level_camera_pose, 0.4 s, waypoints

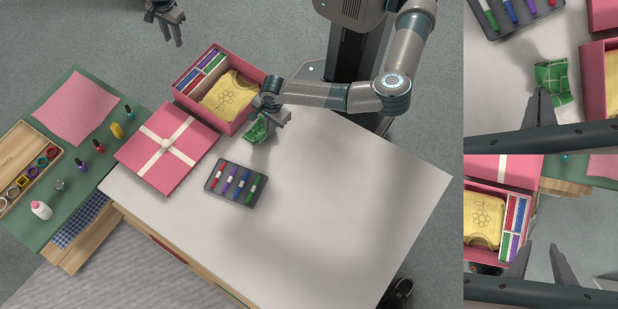R -317 1329 1144, 0 100 0, -82 0 57, 39. L 10 1471 843, -5 100 3, -75 -6 66, 2. Base. Camera 1527, -7 89 45, 100 8 0
R421832536500600500418500557039 L503868461495600503425494566002 B500500500

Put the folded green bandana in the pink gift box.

L499834464499600500423500564001
